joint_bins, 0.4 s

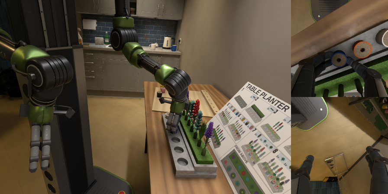R joints -2 -41 117 1 -107 34, 137 -267 119, 7 -35 -93, 89 -40 22, 126, tips 0 -75 146, 12 74 147, -12 74 147. L joints -21 -1 78 -36 -91 -69, 413 154 54, -2 -3 -100, 6 100 -4, 30, tips 0 24 145, 12 -23 146, -12 -23 146. Torso joints 828. Base. Camera 542 -451 453, -38 83 -40, 89 44 6

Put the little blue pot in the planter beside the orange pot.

128 128 128 128 128 128 255 128 128 128 128 128 128 128 128 128 128 128 129 128 127 128 77 128 136 129 128 120 129 128 120 129 128 128 128 128
